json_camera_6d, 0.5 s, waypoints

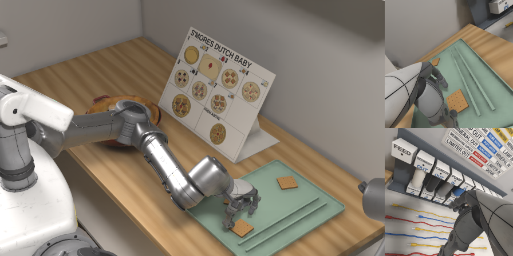R 449 272 1223, 1 82 57, 97 -15 19, 104, tips 9 -10 133, 25 112 135, 7 113 135, -11 113 131. L 131 241 1616, 1 82 57, -72 41 -56, 36, tips 13 -15 126, 16 -87 128, 7 -47 80, -11 -44 71. Base. Camera 1163, -1 -82 -57
{"right": {"position": [0.449, 0.272, 1.223], "rotation": [-0.243, -0.552, 0.798, 0.970, -0.145, 0.195], "gripper": 0.104, "thumb": [0.009, -0.010, 0.133], "index": [0.025, 0.112, 0.135], "middle": [0.007, 0.113, 0.135], "ring": [-0.011, 0.113, 0.131]}, "left": {"position": [0.131, 0.241, 1.616], "rotation": [0.695, 0.405, -0.594, -0.719, 0.406, -0.564], "gripper": 0.036, "thumb": [0.013, -0.015, 0.126], "index": [0.016, -0.087, 0.128], "middle": [0.007, -0.047, 0.080], "ring": [-0.011, -0.044, 0.071]}, "base": [0.000, 0.000, 0.000]}

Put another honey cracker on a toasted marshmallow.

{"right": {"position": [0.449, 0.272, 1.223], "rotation": [-0.243, -0.552, 0.797, 0.970, -0.145, 0.195], "gripper": 0.104, "thumb": [0.009, -0.010, 0.133], "index": [0.025, 0.112, 0.135], "middle": [0.007, 0.113, 0.135], "ring": [-0.011, 0.113, 0.131]}, "left": {"position": [0.131, 0.268, 1.637], "rotation": [0.695, 0.405, -0.594, -0.719, 0.406, -0.565], "gripper": 0.035, "thumb": [0.013, -0.015, 0.126], "index": [0.016, -0.087, 0.128], "middle": [0.007, -0.047, 0.080], "ring": [-0.011, -0.044, 0.071]}, "base": [0.000, 0.000, 0.000]}
